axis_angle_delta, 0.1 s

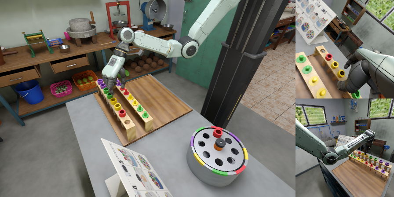R 721 -29 185, -1 1 -100, 88 48 -1, 31, tips 20 21 149, 19 91 150, 8 52 90, -13 48 79. Camera 840 594 648, -32 -69 -65, -90 43 0

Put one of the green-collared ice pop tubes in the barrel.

position: 2.9 -3.5 -1.4; rotation: -0.05 -0.09 -0.99 4.5; thumb: 0.0 0.0 0.0; index: 0.0 0.0 0.0; middle: 0.0 0.0 0.0; ring: 0.0 0.0 0.0
